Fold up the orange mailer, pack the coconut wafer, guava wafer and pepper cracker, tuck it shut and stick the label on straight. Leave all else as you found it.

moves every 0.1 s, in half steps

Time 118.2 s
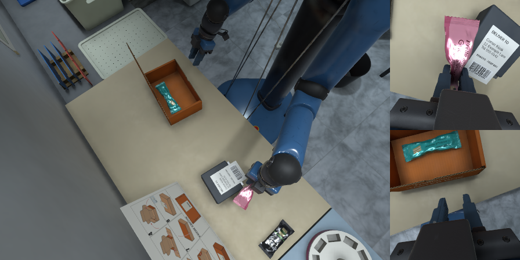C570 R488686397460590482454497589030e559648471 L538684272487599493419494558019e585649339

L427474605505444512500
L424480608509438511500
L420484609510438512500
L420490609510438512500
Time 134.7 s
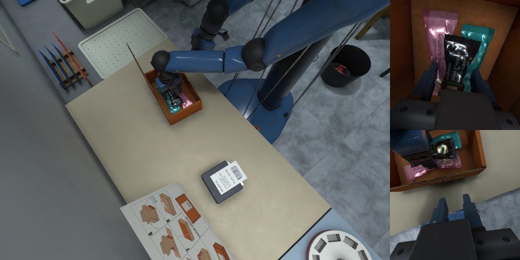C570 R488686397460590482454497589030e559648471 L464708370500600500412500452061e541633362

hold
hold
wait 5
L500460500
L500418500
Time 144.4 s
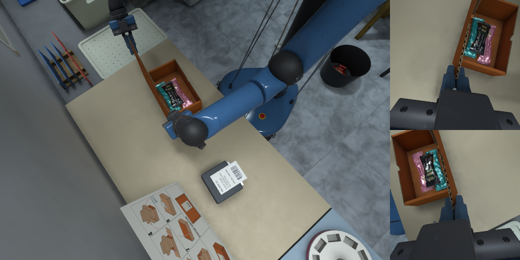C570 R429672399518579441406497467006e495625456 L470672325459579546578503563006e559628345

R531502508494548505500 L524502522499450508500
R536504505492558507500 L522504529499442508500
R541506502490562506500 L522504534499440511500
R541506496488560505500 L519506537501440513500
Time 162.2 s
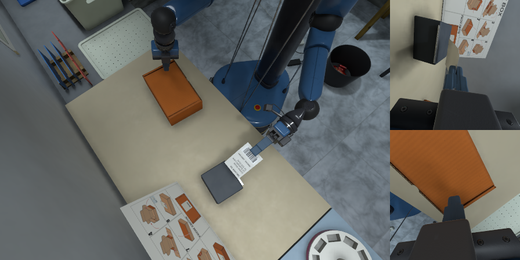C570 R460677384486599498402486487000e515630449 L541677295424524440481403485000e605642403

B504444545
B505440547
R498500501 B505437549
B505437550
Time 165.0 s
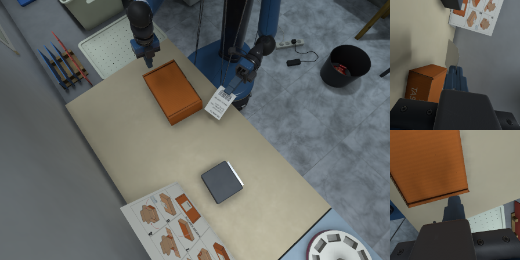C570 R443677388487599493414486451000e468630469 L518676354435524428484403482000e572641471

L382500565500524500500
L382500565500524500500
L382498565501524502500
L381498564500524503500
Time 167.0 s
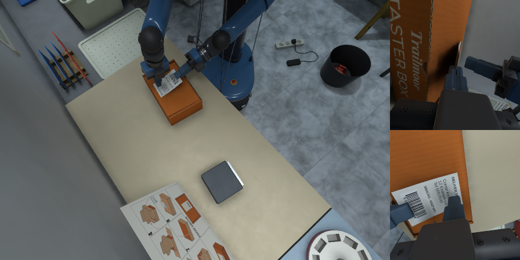C570 R452687370488599493415486449000e470620453 L470688379420535451470406482000e573642458

R508538488 L508518503505500493500
R502528496
R500520500
R498518501
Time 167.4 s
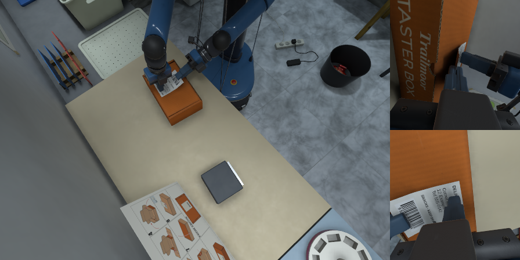C570 R453693368488599493415486449000e470617450 L470689379421537452468407481000e573642458

hold
R498510501
hold
hold
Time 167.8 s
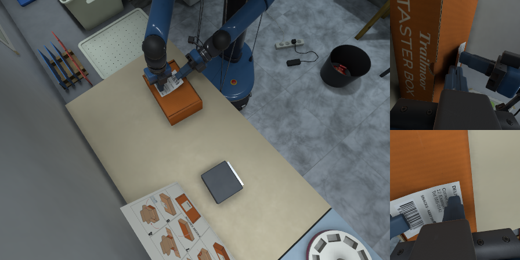C570 R453693369488599493415486449000e470617450 L470689379421537452468407481000e573642458

L500500500500500500514
hold
hold
hold
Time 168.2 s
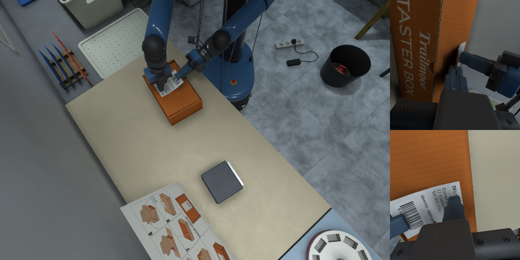C570 R453693369488599493415486449000e470617450 L470689379421537452468407481005e573642458

R500508500
hold
L504500502502500499500
L526498515502500496500
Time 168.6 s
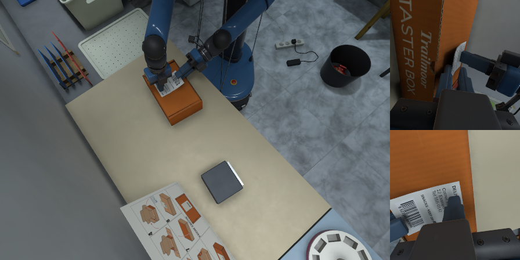C570 R453693369488599493415486449000e470617450 L472689380421538452468407480014e574642459

R500506500 L550494531505500493526
R498498501 L567488540506500489500
R504490505 L567488540508500488500
R529490518 L545498527508500491500
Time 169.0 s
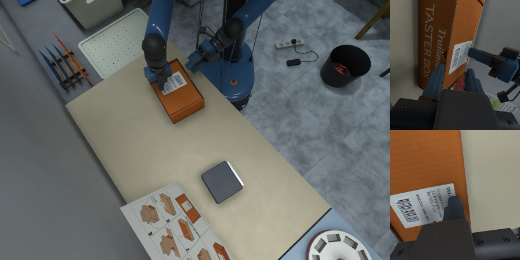C570 R454691369488599493415486449000e470618451 L485687388424546454461411476040e584640469

R554498532 L512496508
R541512526 L501498502
R514518509
R501514502
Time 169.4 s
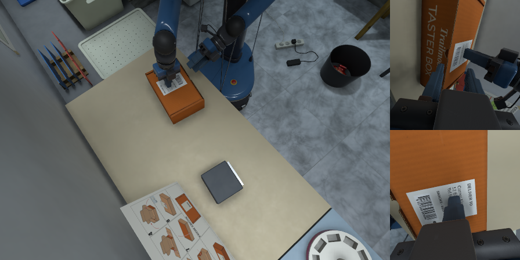C570 R461693373488599492415486449000e474623456 L486686389424547454460412475040e585640470

R498508501
R498498501
R504490505
R529488518
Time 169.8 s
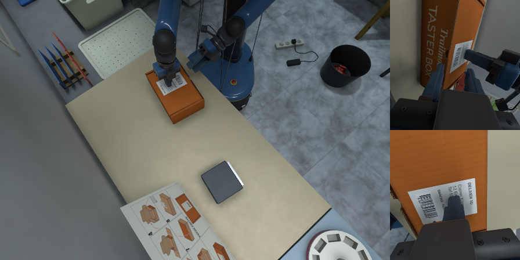C570 R462692374488599493415486449000e474624457 L486686388424547454460412475040e585640470

R552496532
R539510527
R514518509
R502514499
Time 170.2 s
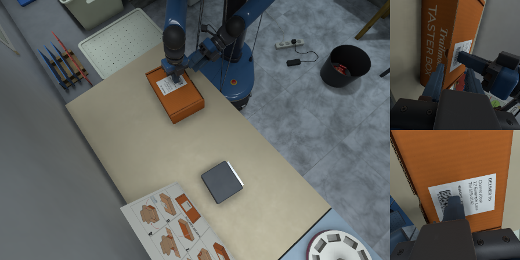C570 R468693378488599493415486449000e477627462 L486686389424547454460412475040e585640470

hold
hold
hold
hold
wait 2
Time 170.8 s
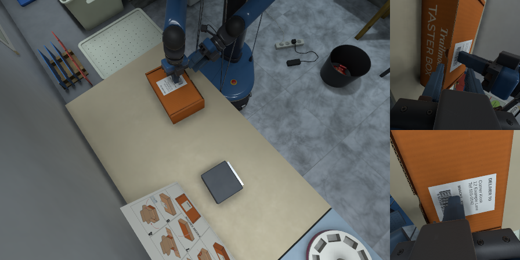C570 R468693378488599493415486449000e477627462 L486686389424547454460412475040e585640470

L499502496
hold
hold
hold
R489470499500500500540
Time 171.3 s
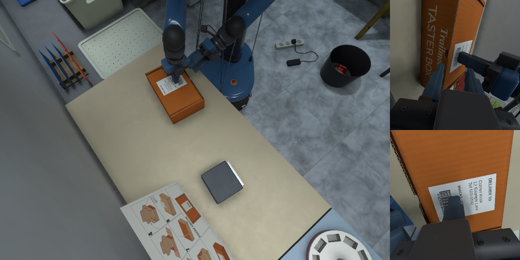C570 R468693378488599493415486449000e477627462 L486686388424547454460412475040e585640470

R477434504500500500540 L502496496499500498520
R462424520497500500540 L516474476502500496500
R449434542500500500540 L529452454505500493500
R441440551500500500540 L534440444505500493500
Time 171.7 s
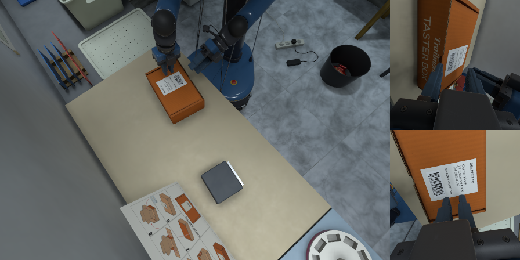C570 R461679383488599493415486449023e474630466 L489681383426550455458413474050e582640471

R444448546500500500540 L534444447505500493500
R464468529501500502540 L521466466
R487488509501500502538 L507490486500500497500
L500500497
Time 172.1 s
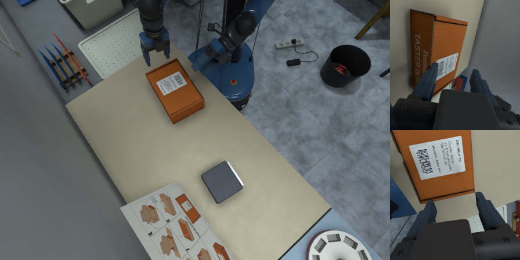C570 R453672389488599492415486449081e472632471 L493673375427553456455415472060e578641469

hold
hold
hold
L500500503
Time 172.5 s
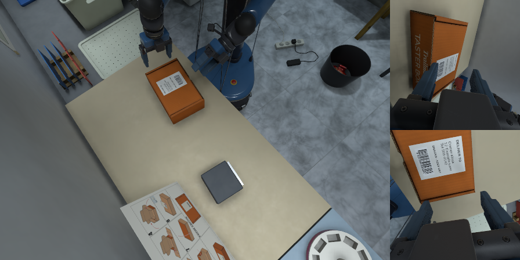C570 R453672389488599493415486449090e472632471 L493673375427553456455415472060e578641469

L498498504
hold
L500500500
hold
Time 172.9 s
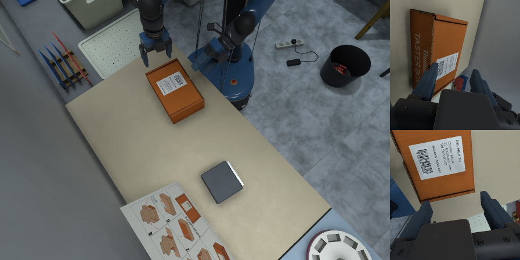C570 R453672389488599493415486449090e472632471 L493673376427553456455415472060e579641469

hold
R519528467498502501500
R540558436498502504500
R546574431498502504500
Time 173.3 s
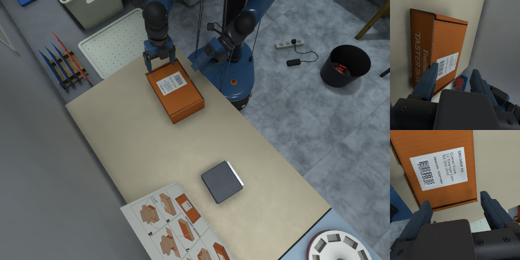C570 R457678383486599492415484449090e473629466 L493673376427553456455415473060e579641469

R540578442497502503500
R522558468
R508532491
R500522500
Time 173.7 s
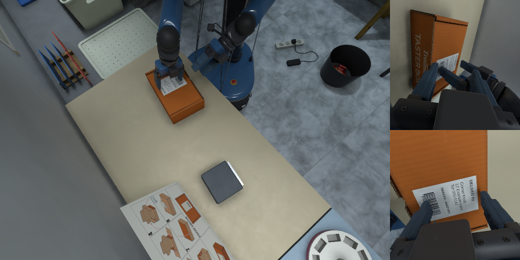C570 R462691374485599492415483450090e475625459 L493673376427553456455415472060e579641469

R498520501
R498518501
R498514501
R498502501
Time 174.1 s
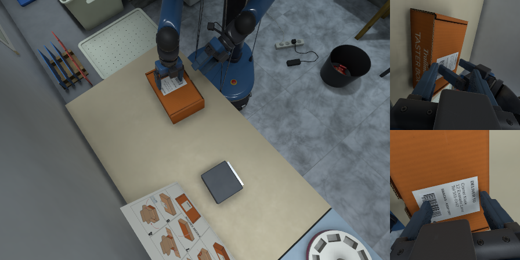C570 R462692374486599491415484450090e475624458 L493673376427553456455415473060e579641469

R497482505
R490446525
R481416551500500500500
R470414576503500497500
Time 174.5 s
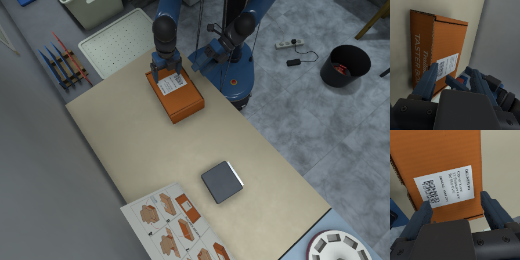C570 R460681380486599491415483450090e474629465 L493673376427553456455415472060e579641469

R467430581505500496500
R478462551
R490488516502500499500
hold
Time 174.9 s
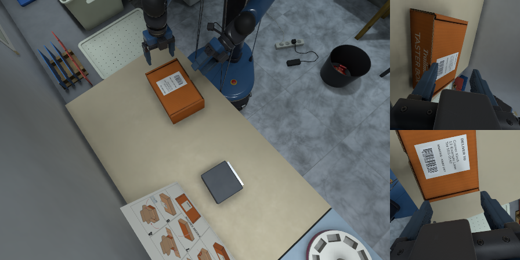C570 R456671391488599492415486450090e473633472 L493673376427553456455415473060e579641469

hold
hold
hold
hold
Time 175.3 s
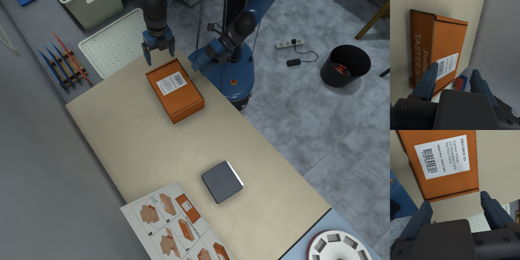C570 R456672391488599493415486450090e473633472 L493673376427553456455415472060e579641469

hold
hold
hold
hold
